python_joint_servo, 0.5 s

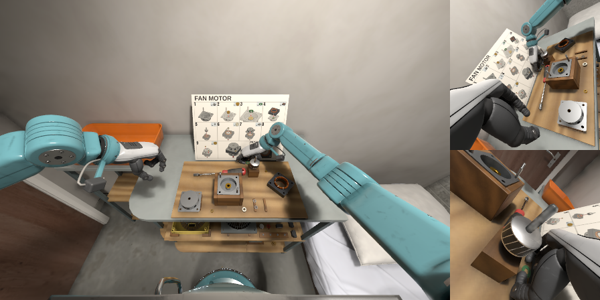R joints 61 12 -49 41 80 -68 -73, 578 -109 5, -1 0 -100, 13 99 0, 10, tips 17 30 106, 18 66 107, 6 44 67. L joints 62 70 -56 136 68 -64 24, 398 207 202, 0 0 -100, -77 64 0, 12, tips 15 -27 125, 15 -66 126, 6 -43 74. Torso joints 320. Base. Head 0 47. Camera 143 0 575, 68 0 -73, 0 -100 0
right.servo_j([1.067, 0.214, -0.855, 0.710, 1.402, -1.188, -1.280])
right.gripper.move(0.010)
right.move_thumb(0.017, 0.030, 0.106)
right.move_index(0.018, 0.066, 0.107)
right.move_middle(0.006, 0.044, 0.067)
left.servo_j([1.078, 1.225, -0.981, 2.374, 1.190, -1.119, 0.426])
left.gripper.move(0.012)
left.move_thumb(0.015, -0.027, 0.125)
left.move_index(0.015, -0.066, 0.126)
left.move_middle(0.006, -0.043, 0.074)
torso.move(0.320)
base.move(0.000, 0.000, 0.000)
head.move(0.000, 0.823)

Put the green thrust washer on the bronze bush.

right.servo_j([1.084, 0.191, -0.850, 0.654, 1.405, -1.180, -1.314])
right.gripper.move(0.014)
right.move_thumb(0.017, 0.027, 0.106)
right.move_index(0.018, 0.068, 0.108)
right.move_middle(0.006, 0.044, 0.074)
left.gripper.move(0.013)
head.move(0.002, 0.824)
